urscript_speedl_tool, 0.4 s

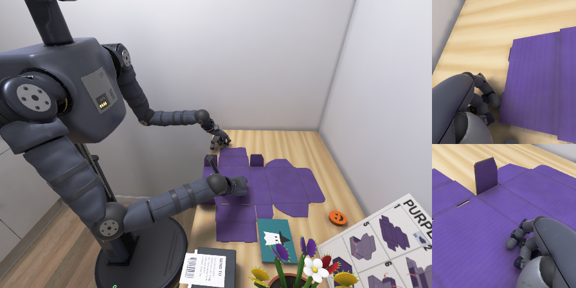R 40 648 600, -16 88 45, 94 0 35, 41, tips 14 8 117, 15 86 118, 6 44 74, -10 40 66, -21 39 59. L -6 658 890, -8 99 -15, -83 -15 -53, 29, tips 16 -17 107, 16 -78 108, 6 -44 74, -10 -40 66, -21 -39 60. Base. Camera 660, -2 57 82, 100 4 0

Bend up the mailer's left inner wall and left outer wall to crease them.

speedl(in_tool([0.000, 0.000, 0.000, 0.00, 0.00, 0.00]), a=5) # right
rq_move(151) # right
set_thumb([0.000, 0.000, 0.000]) # right
set_index([0.000, 0.000, 0.000]) # right
set_middle([0.000, 0.000, 0.000]) # right
set_ring([0.000, 0.000, 0.000]) # right
set_little([0.000, 0.000, 0.000]) # right
speedl(in_tool([0.033, 0.033, -0.082, -0.01, 0.01, 0.01]), a=5) # left
rq_move(181) # left
set_thumb([0.000, 0.000, 0.000]) # left
set_index([0.001, 0.002, 0.001]) # left
set_middle([0.000, 0.000, 0.000]) # left
set_ring([0.000, 0.000, 0.000]) # left
set_little([0.000, 0.000, 0.000]) # left
set_base([0.000, 0.000, 0.000])
